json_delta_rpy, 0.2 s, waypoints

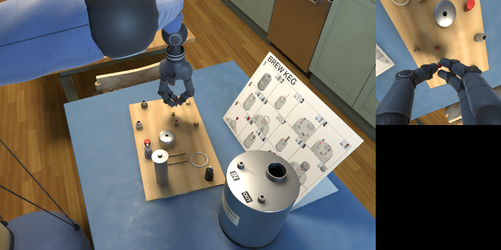R 771 143 107, 0 0 -100, -93 38 0, 0, tips 0 -11 177, 15 13 179, -15 9 177. Base. Camera 652 -658 845, 13 67 -73, 98 -19 0

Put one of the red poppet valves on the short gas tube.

{"arm": {"position": {"x": 12.3, "y": -40.9, "z": 37.3}, "rotation": {"roll": -0.1, "pitch": 0.6, "yaw": -0.9}, "thumb": {"thumb_x": 0.0, "thumb_y": 3.3, "thumb_z": -1.3}, "index": {"index_x": 0.0, "index_y": -4.7, "index_z": -1.7}, "middle": {"middle_x": 0.0, "middle_y": 0.1, "middle_z": 0.0}}, "base": {"forward": 0.0, "left": 0.1, "turn_left": 0.0}}
